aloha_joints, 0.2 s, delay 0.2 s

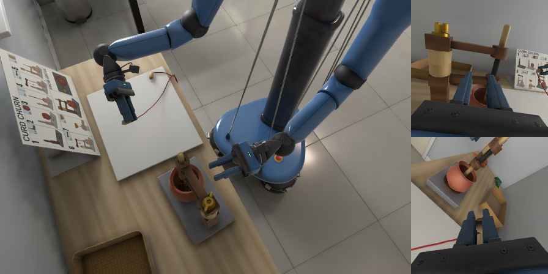R joints 30 21 73 68 -93 29, 600 -278 218, 45 81 -37, 55 8 83, 16. L joints -9 -6 93 98 -21 82, 581 52 225, 86 -50 0, -50 -86 0, 30. Torso joints 778. Base. Camera 822 215 1054, -34 -28 -90, -61 80 -2
[-0.163, -0.110, 1.631, 1.705, -0.370, 1.429, 0.32, 0.527, 0.370, 1.267, 1.194, -1.615, 0.508, 0.17, 0.778, 0.000, 0.000, 0.000]

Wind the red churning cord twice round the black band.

[-0.163, -0.110, 1.631, 1.705, -0.370, 1.429, 0.32, 0.417, 0.401, 1.176, 1.350, -1.567, 0.892, 0.00, 0.778, 0.000, 0.000, 0.000]
